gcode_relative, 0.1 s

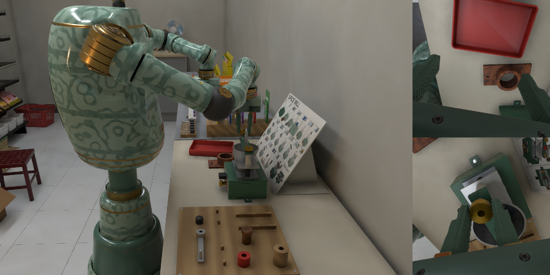R 429 54 1025, 0 0 -100, 97 -26 0, 27. L 308 332 1040, 0 0 -100, 97 -26 0, 98. Base. Camera 242 -1132 1431, 4 94 -34, 100 -4 0

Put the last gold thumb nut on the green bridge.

T1 G91 G1 X0.3 Y0.0 Z-1.9 A0.0 B0.0 C0.0 S0.1
